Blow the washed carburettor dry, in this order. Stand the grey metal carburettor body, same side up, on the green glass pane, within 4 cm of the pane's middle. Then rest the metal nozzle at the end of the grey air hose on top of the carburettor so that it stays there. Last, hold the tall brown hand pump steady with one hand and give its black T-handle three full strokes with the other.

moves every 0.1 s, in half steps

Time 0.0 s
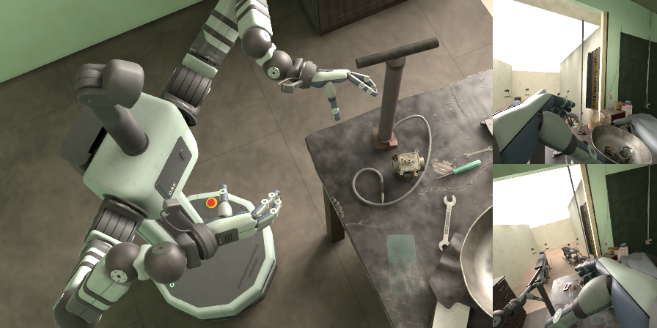C566 R464757341521544588597499477081t513490603i518589604m503590605r489590602e375782295 L519812411551549430414536463081t513510603i518411604m503411605r489410602e457806498

R496500501 L496498499
L492504490500496500500
L485514477499492502500
R497498497 L478530465497486503500
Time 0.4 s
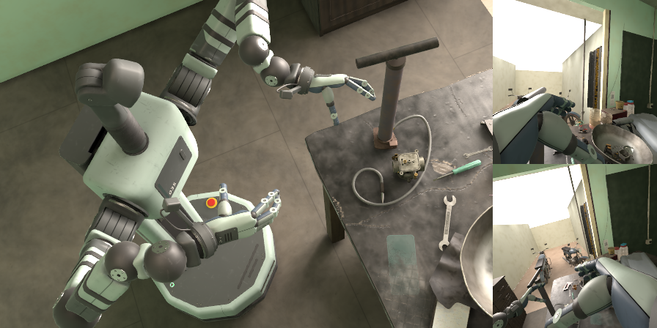C566 R464757341521544587597499477081t513490603i518589604m503590605r489590602e375782295 L517814408554549432416534459081t513510603i518411604m503411605r489410602e459802494

L475542462497480505500e512402400
L479552478496476507500e497396387
L484558504496474507500e479402387
L492558521495470509500e468414380
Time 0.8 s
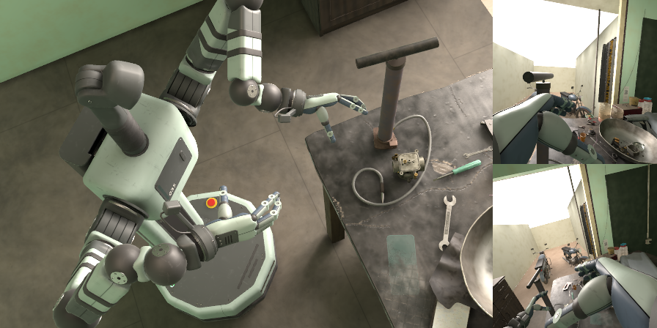C566 R464757340521543588597499477081t513490603i518589604m503590605r489590602e375782295 L514826406564550441423530443081t513510603i518411604m503411605r489410602e458781472

L499550527495468509500e466432371
L504546522494466509500e477458370
L510546517494464509500e489482379
L515546512496464507500e498500392
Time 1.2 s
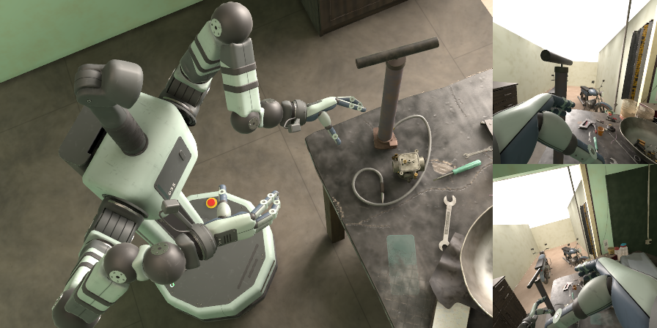C566 R464757340521543588597499477081t513490603i518589604m503590605r489590602e375782295 L516836410574551457439524424081t513510603i518411604m503411605r489410602e453771445

R499500502 L520544510496464507500e501510405
L525544509495464509500e504518416
L527544509495466509500e508524423
L531544506496466507500e511530428
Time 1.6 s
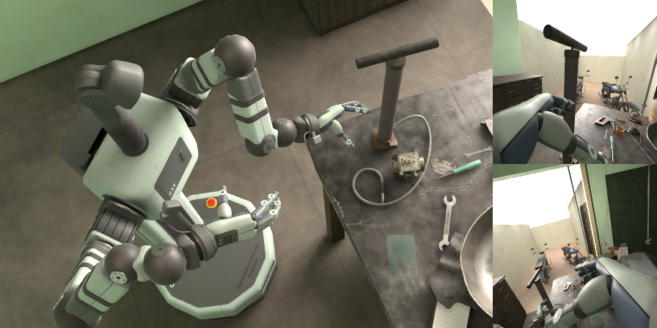C566 R464757340521544588597499477081t513490603i518589604m503590605r489590602e375782295 L522846412580554475460518410081t513510603i518411604m503411605r489410602e454774426

L538546504496464507500e509536428
L543546501496466507500e508542430
L548544498494466507500e515548436
L550542499494466507500e530558450
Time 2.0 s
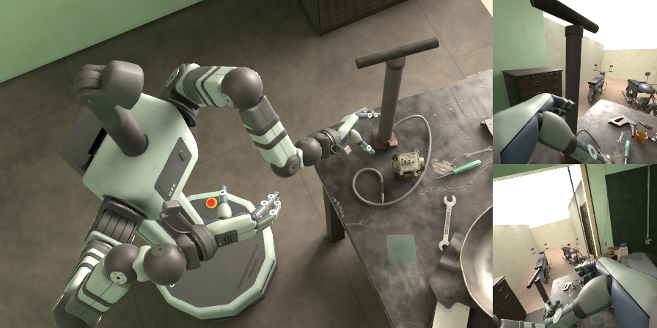C566 R464757340521543588597499477081t513490603i518589604m503590605r489590602e375782295 L533856412582557493484512402081t513510603i518411604m503411605r489410602e456783411

L552542498496466507500
L548538500496470507500
L535528501497478505500
L520514501498488501500
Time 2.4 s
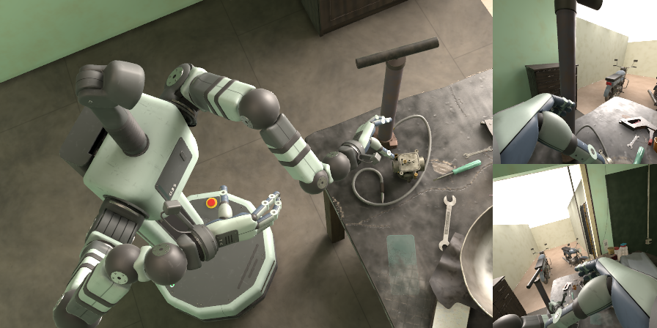C566 R464757340521543588597499477081t513490603i518589604m503590605r489590602e375782295 L542863411579561507502509400081t513510603i518411604m503411605r489410602e464796405

L506504502500496500500
L497498503
hold
hold
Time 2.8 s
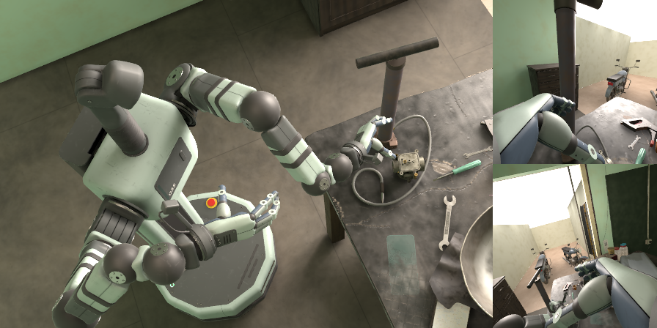C566 R464757340521543588597499477081t513490603i518589604m503590605r489590602e375782295 L542863411579561508503509400081t513510603i518411604m503411605r489410602e464798404

hold
hold
L500498506
hold
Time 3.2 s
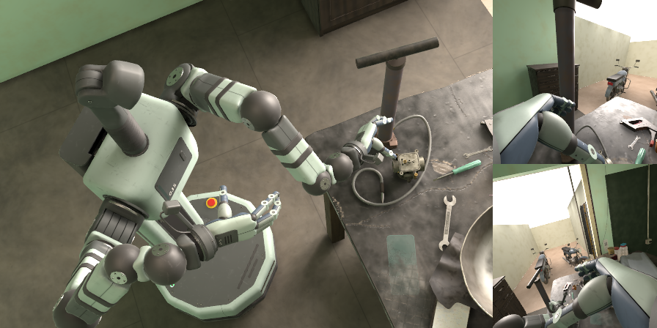C566 R464757340521543588597499477081t513490603i518589604m503590605r489590602e375782295 L542863412579561508503509400081t513510603i518411604m503411605r489410602e464797404

hold
hold
hold
R499500504
R499508504e504510501 L499508504e502514499
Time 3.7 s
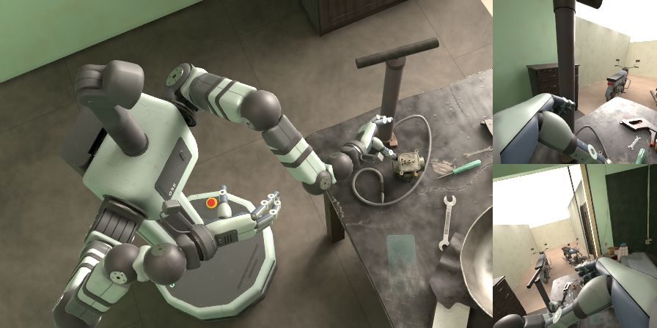C566 R464757340521543588597499477081t513490603i518589604m503590605r489590602e375782295 L542863412579561508503509400081t513510603i518411604m503411605r489410602e464797405

R499520504e504522501 L497522503e502528499
R499534504e504536501 L497536503e501540498
R499546504e502544499 L499546502e503550497
R497552503e502550494 L499552502e505554497
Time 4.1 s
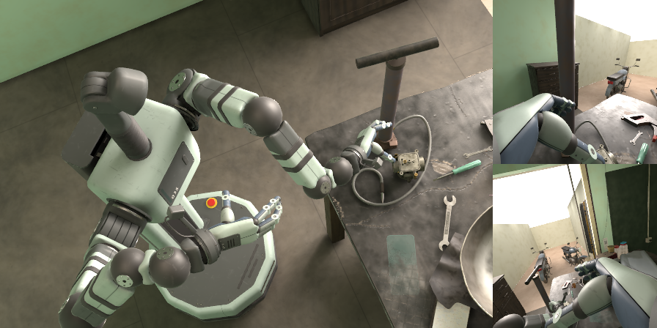C566 R464766340521544588597499477081t513490603i518589604m503590605r489590602e375789294 L542872412579561508503509400081t513510603i518411604m503411605r489410602e465805404

R498546501e503546497 L499546502e503550497
R499542504e502542499 L497542503e503546497
R498538506e504538501 L497538503e501542498
R497536503e504538501 L497536503e501542498
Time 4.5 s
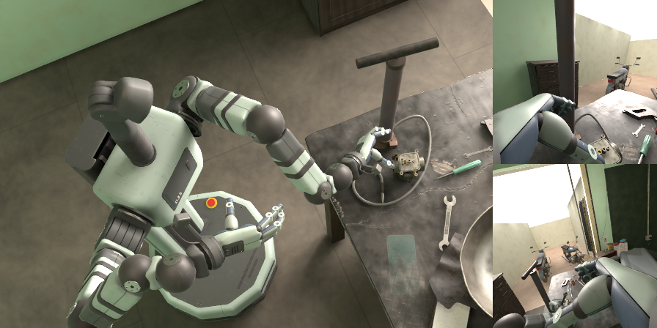C566 R464775340521543588597499477081t513490603i518589604m503590605r489590602e375799294 L542882412579561508503509400081t513510603i518411604m503411605r489410602e465814404

R497536503e504540501 L499536504e501544498
R499538504e504540501 L499540502e502546499
R499540504e504540501 L499540502e502546499
R499538504e504540501 L499538504e501542498
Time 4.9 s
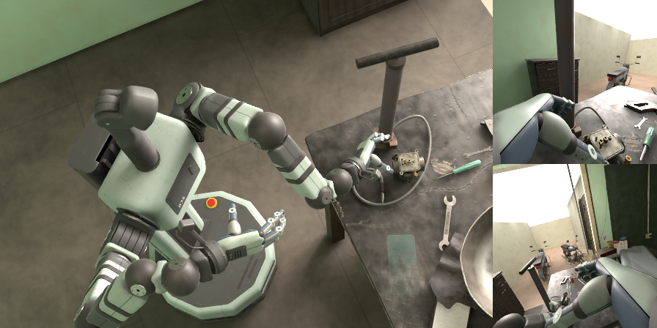C566 R464784340521543588597499477081t513490603i518589604m503590605r489590602e375808294 L542891412579561508503509400081t513510603i518411604m503411605r489410602e465823404

R499536504e503538503 L497536503e500542500
R499530504e504536507 L497530503e498540499
R497518503e506524508 L499516504e498528499
hold
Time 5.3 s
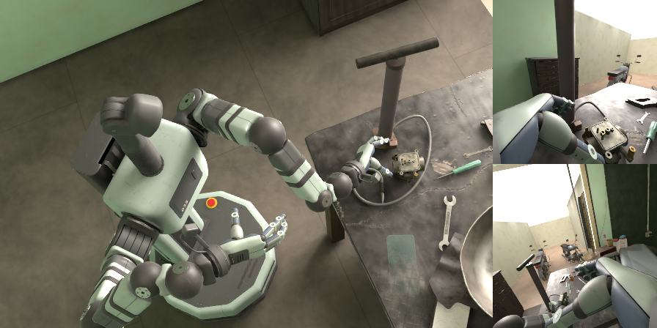C566 R464790340521543588597499477081t513490603i518589604m503590605r489590602e375815295 L542896412579561508503509400081t513510603i518411604m503411605r489410602e464830404

hold
hold
R499500504
hold
L504506501
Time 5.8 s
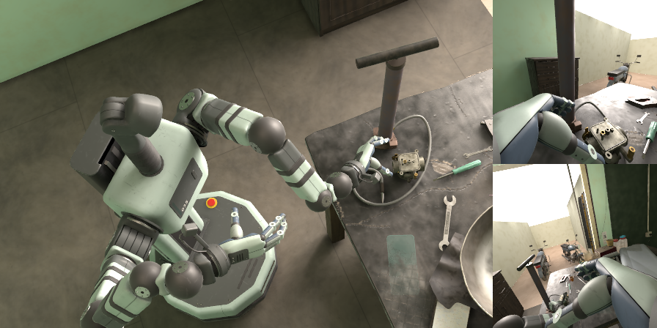C566 R464789340521543588597499477081t513490603i518589604m503590605r489590602e375815295 L542896412579561508503509400081t513510603i518411604m503411605r489410602e464830405

L516520500
L531532500
L539540500
L539540500
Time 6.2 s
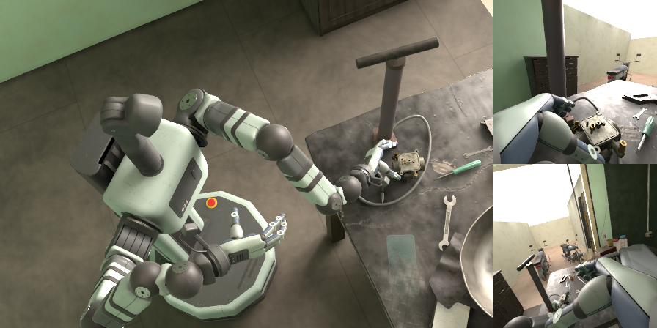C566 R464790340521543588597499477081t513490603i518589604m503590605r489590602e375815295 L550903411578562508503509400081t513510603i518411604m503411605r489410602e468838403

L534534503
L530528504
L524524504
L517518505
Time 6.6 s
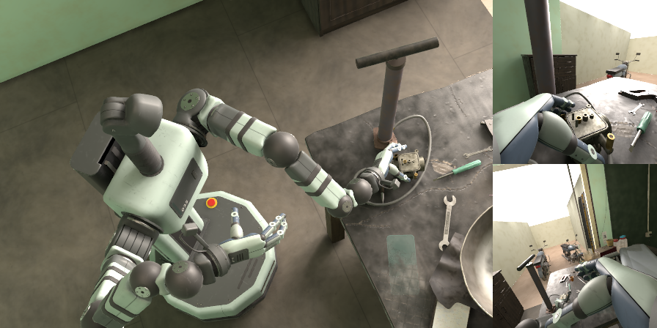C566 R464790340521543588597499477081t513490603i518589604m503590605r489590602e375815295 L556909411578562508503509400081t513510603i518411604m503411605r489410602e471847402

L507508504
hold
Li500501500m500501500r500502500
Li500504501m500505500r500505500
Li500505501r500505500
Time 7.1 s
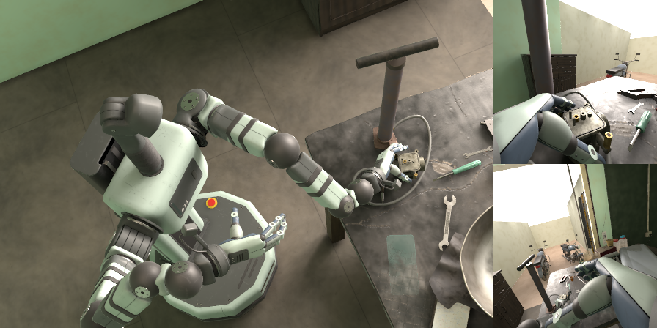C566 R464790340521543588597499477081t513490603i518589604m503590605r489590602e375815295 L557910411579561507503509400081t513511603i518413605m503412605r490412602e472849402

Li500507501m500505500r500505500
Li500506500m500505500r500505500
Li500505500m500505500r500505500
Li500504500m500505500r500505500
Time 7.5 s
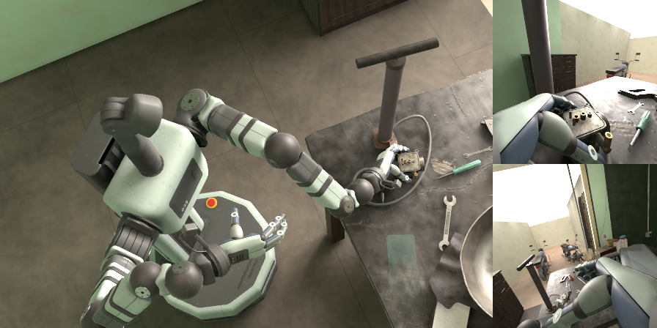C566 R464790340521543588597499477081t513490603i518589604m503590605r489590602e375815295 L557910411579561508503509400079t513511603i518421605m503418605r490419602e472849402

Li500505500m500505500r500505500
Li500505500m500505500r500505500
Li500504500m500505500r500505500
Li500505500m500505500r500505500
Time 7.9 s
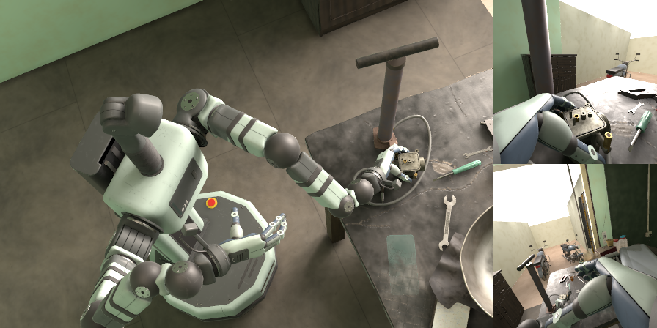C566 R464790340521543588597499477081t513490603i518589604m503590605r489590602e375815295 L557910411579561508503509400074t513511603i518425605m503424605r490424602e472849402

Li500505500m500505500r500505500
Li500505500m500505500r500505500
Li500499500m500505500r499500500
Lm500505500r500499500
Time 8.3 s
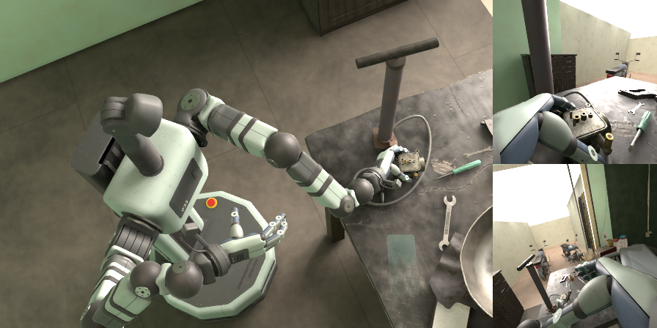C566 R464790340521543588597499477081t513490603i518589604m503590605r489590602e375815295 L557910411579561508503509400069t513511603i518429605m504430605r489428602e472849402

Lm500505500
Lm500505500
Lm500505500
Lt500484504i500506500m500502500r500501500
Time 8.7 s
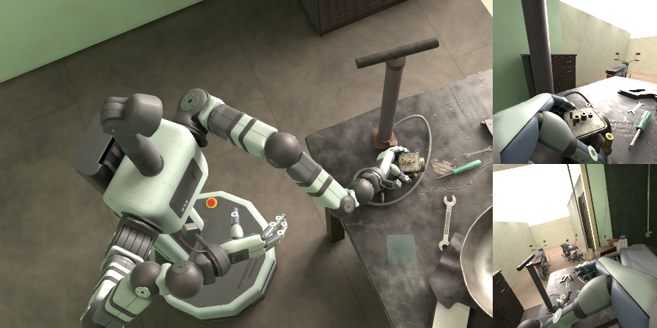C566 R464790340521543588597499477081t513490603i518589604m503590605r489590602e375815295 L557910411579561508503509400068t513511603i518427605m504435606r490427602e472849402

Lt500470504i500513499m500505498r500503500
Lt501459501i500519497m500508497r500505500
Lt500466500i500519497m500512496r500506500
Lt502472496i500516497
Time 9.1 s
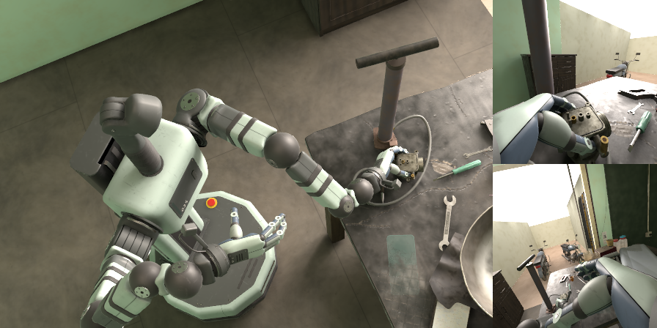C566 R464789340521543588597499477081t513490603i518589604m503590605r489590602e375815295 L556909411578562507503509400045t512492607i517433605m504437605r490427602e472848402

Li500517498m500510498r500506500
Lm500510498
Lt503477495i500519496m500513497r500507499
Lt503476495i500521496m499514497
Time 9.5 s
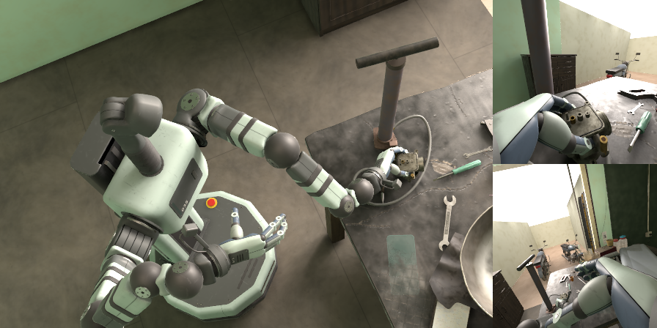C566 R464790340521543588597499477081t513490603i518589604m503590605r489590602e375815295 L557909411578562508503509400038t512489605i517436605m505440605r490428602e472848402

L497500503t503475494i500521495
L497484503t502473494m499512497r500507500
L498462501
L498436491499506498500t502475495i501516496m500509497
